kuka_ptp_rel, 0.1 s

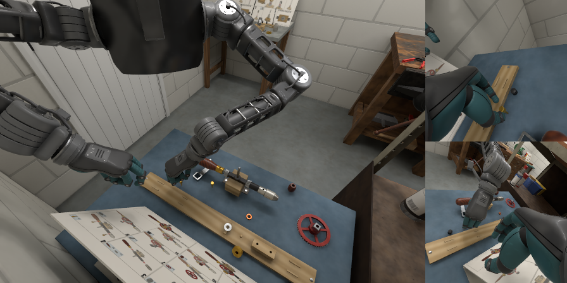R joints 122 46 -134 109 -45 35 132, 486 -125 193, 0 0 -100, 18 98 0, 42, tips 15 18 124, 23 76 125, 6 76 125, -10 40 66. L joints 59 39 -81 110 74 -51 -20, 421 4 50, 1 0 -100, -9 100 -1, 11, tips 15 -28 125, 15 -65 125, 6 -43 75, -10 -41 66. Torso joints 420. Base. Camera 785 28 614, -66 16 -73, 23 97 1

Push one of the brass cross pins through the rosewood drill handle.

L: PTP_REL {A1 -0.38, A2 -0.11, A3 -0.15, A4 -0.55, A5 -0.11, A6 0.39, A7 -0.49}
L: GRIP(10.4)
